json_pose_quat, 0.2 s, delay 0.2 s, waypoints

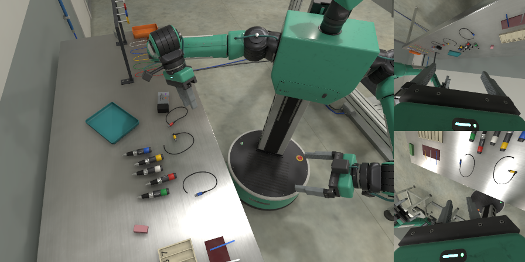R 475 -397 350, 21 41 -89, -47 -75 -46, 34. L 585 -12 303, -13 -83 -53, 99 -17 1, 110. Camera 999 -200 936, -57 -19 -80, -31 95 0
{"right": {"position": [0.475, -0.397, 0.350], "rotation": [0.232, -0.935, 0.265, -0.048], "gripper": 0.034}, "left": {"position": [0.585, -0.012, 0.303], "rotation": [0.316, 0.670, 0.564, -0.365], "gripper": 0.110}}

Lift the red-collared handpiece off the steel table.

{"right": {"position": [0.527, -0.385, 0.261], "rotation": [0.068, -0.921, 0.371, -0.101]}, "left": {"position": [0.584, -0.012, 0.303], "rotation": [0.316, 0.670, 0.563, -0.365]}}
